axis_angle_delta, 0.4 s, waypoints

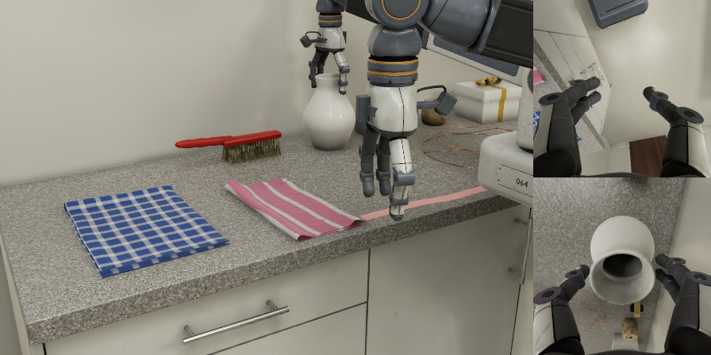R 123 -800 1077, 0 0 -100, 3 -100 0, 92, tips 0 -55 146, 12 54 147, -12 54 146. L 513 -82 1099, 0 0 -100, 35 94 0, 60, tips 0 39 145, 12 -38 147, -12 -38 147. Camera 978 480 1390, -43 -83 -35, -88 47 -3

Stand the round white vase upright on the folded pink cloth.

right position: 0.0 0.0 0.0; rotation: 0.20 -0.68 0.71 0.7; gripper: 7.9; thumb: 0.0 0.7 0.0; index: 0.0 -0.7 0.0; middle: 0.0 -0.7 0.0
left position: 0.0 0.1 0.0; rotation: 0.66 -0.59 -0.47 0.3; gripper: 6.0; thumb: 0.0 -0.1 0.1; index: 0.0 0.0 0.0; middle: 0.0 0.0 0.0
